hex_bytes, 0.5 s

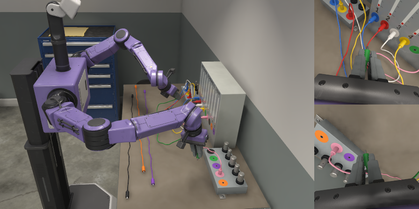R 181 723 872, 24 96 12, -87 16 47, 12. L 123 693 1307, 54 71 46, 63 1 -77, 12. Base. Camera 1684, 1 50 87, 100 -2 0

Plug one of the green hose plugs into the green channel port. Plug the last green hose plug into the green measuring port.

6107049127F3422A76FEE7D2C0D9424ED7FCB0AFF4800800800
